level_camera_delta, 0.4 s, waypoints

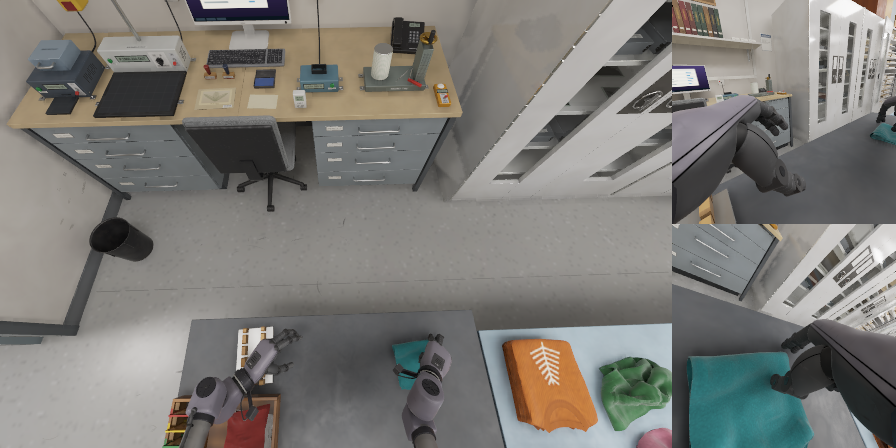R 298 957 -34, 13 99 0, 58 -7 81, 53, tips 19 36 124, 26 102 126, 5 106 125, -11 40 66, -27 38 59. L -130 875 -27, 68 72 16, -23 41 -88, 73, tips 15 -3 124, 24 -91 126, 5 -91 126, -11 -40 66, -27 -37 60. Base. Camera 1775, 0 91 41, 100 0 0

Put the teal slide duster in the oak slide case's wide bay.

R479500563500445500501t500500500i501504498m500500500r500500500l500500500 L500500500500500500501t499500500i500500500m500501500r500500500l500500500
